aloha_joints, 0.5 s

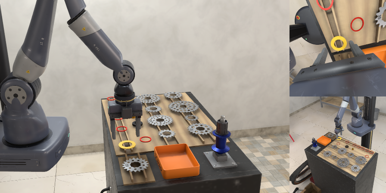R joints -6 30 113 0 37 81, 393 35 60, 0 0 -100, 97 25 0, 73. Torso joints 583. Base. Camera 508 -1065 624, -4 93 -36, 100 4 -1
[-0.104, 0.523, 1.968, -0.002, 0.654, 1.421, 0.66, 0.583, 0.000, 0.000, 0.000]

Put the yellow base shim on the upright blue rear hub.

[-0.098, 0.559, 1.969, -0.003, 0.619, 1.424, 0.66, 0.583, 0.000, 0.000, 0.000]
